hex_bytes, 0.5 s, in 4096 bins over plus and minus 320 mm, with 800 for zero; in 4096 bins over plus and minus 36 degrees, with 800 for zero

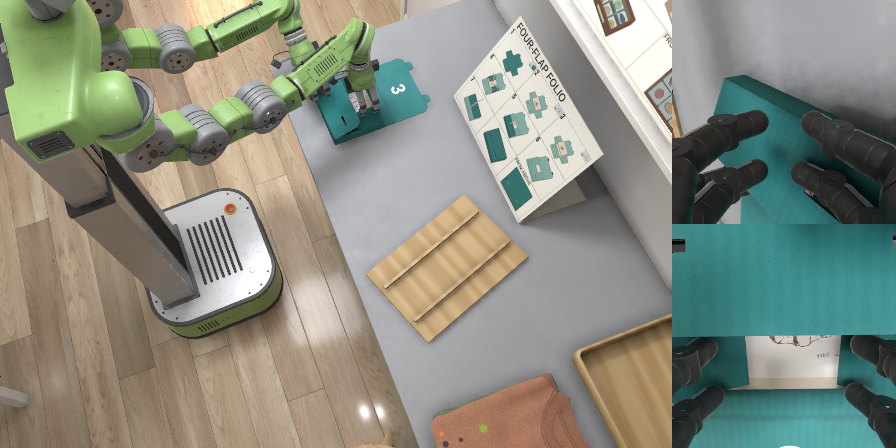R -28 1507 1047, 1 100 -1, -36 1 93, 84, tips 19 -50 147, 18 50 147, -18 50 147, -18 -50 147. L -145 1477 1044, 33 69 -64, -31 72 62, 20, tips 18 18 146, 18 -18 147, -18 -18 146, -18 13 145. Base. Camera 1538, -6 91 40, 100 7 0

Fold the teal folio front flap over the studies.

8008008008008008005638008008008007F68008008008008008017FA81983583B82680D802D73800800800800800800800800800800827805800800800
